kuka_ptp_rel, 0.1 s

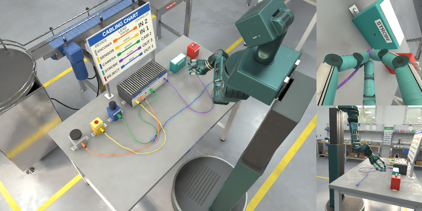R joints 60 25 76 44 -107 7, 469 -352 77, 77 -16 -62, 13 -91 39, 5, tips 0 -9 149, 9 5 153, -11 6 151. Torso joints 711. Base. Camera -76 696 1311, 35 -46 -82, -80 -61 0

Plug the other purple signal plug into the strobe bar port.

PTP_REL {A1 -0.61, A2 1.58, A3 -3.97, A4 -0.38, A5 1.28, A6 -2.50}
GRIP(14.5)
